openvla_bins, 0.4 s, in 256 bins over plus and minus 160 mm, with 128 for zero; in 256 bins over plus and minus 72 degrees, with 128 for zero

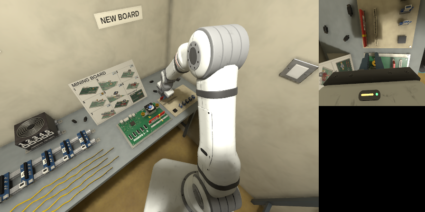R 29 -67 818, -8 39 92, 63 73 -26, 16. Base. Head 11 51. Camera 694, 0 -63 -78

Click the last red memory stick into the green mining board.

146 97 182 105 133 124 38 128 128 128 128 128
